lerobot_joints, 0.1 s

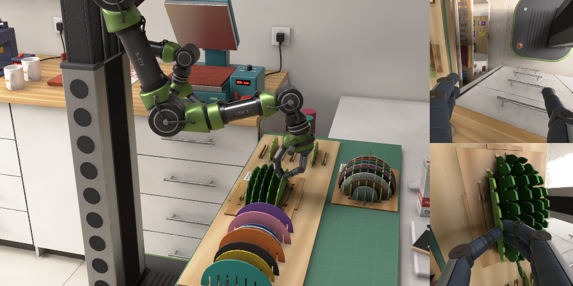R joints -18 12 91 -7 -83 -163, 509 -83 92, -32 0 -95, -95 0 32, 0, tips 0 -7 145, 12 8 147, -12 8 146. L joints 2 -60 143 -1 -105 -2, 110 222 111, 31 0 -95, -95 0 -31, 126, tips 0 75 145, 12 -74 147, -12 -74 147. Torso joints 671. Base. Camera 768 -1591 859, -27 87 -40, 96 29 -2
{"right_j1.pos": -17.7, "right_j2.pos": 11.8, "right_j3.pos": 91.3, "right_j4.pos": -6.6, "right_j5.pos": -82.9, "right_j6.pos": -162.6, "right_grip.pos": 0, "right_thumb_x.pos": 0.0, "right_thumb_y.pos": -7.2, "right_thumb_z.pos": 144.6, "right_index_x.pos": 11.5, "right_index_y.pos": 7.8, "right_index_z.pos": 146.6, "right_middle_x.pos": -11.5, "right_middle_y.pos": 7.9, "right_middle_z.pos": 146.2, "left_j1.pos": 2.1, "left_j2.pos": -60.2, "left_j3.pos": 143.0, "left_j4.pos": -0.8, "left_j5.pos": -104.8, "left_j6.pos": -2.2, "left_grip.pos": 100, "left_thumb_x.pos": 0.0, "left_thumb_y.pos": 75.2, "left_thumb_z.pos": 145.4, "left_index_x.pos": 11.5, "left_index_y.pos": -74.1, "left_index_z.pos": 146.5, "left_middle_x.pos": -11.5, "left_middle_y.pos": -74.1, "left_middle_z.pos": 146.5, "t1.pos": 670.8, "forward.pos": 0.0, "left.pos": 0.0, "turn_left.pos": 0.0}

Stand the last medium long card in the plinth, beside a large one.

{"right_j1.pos": -17.6, "right_j2.pos": 12.0, "right_j3.pos": 91.5, "right_j4.pos": -6.5, "right_j5.pos": -83.4, "right_j6.pos": -162.7, "right_grip.pos": 0, "right_thumb_x.pos": 0.0, "right_thumb_y.pos": -9.3, "right_thumb_z.pos": 144.6, "right_index_x.pos": 11.5, "right_index_y.pos": 9.8, "right_index_z.pos": 146.6, "right_middle_x.pos": -11.5, "right_middle_y.pos": 10.0, "right_middle_z.pos": 146.3, "left_j1.pos": 2.1, "left_j2.pos": -60.2, "left_j3.pos": 143.0, "left_j4.pos": -0.8, "left_j5.pos": -104.8, "left_j6.pos": -2.2, "left_grip.pos": 100, "left_thumb_x.pos": 0.0, "left_thumb_y.pos": 75.2, "left_thumb_z.pos": 145.4, "left_index_x.pos": 11.5, "left_index_y.pos": -74.1, "left_index_z.pos": 146.5, "left_middle_x.pos": -11.5, "left_middle_y.pos": -74.1, "left_middle_z.pos": 146.5, "t1.pos": 670.8, "forward.pos": 0.0, "left.pos": -0.1, "turn_left.pos": 0.0}
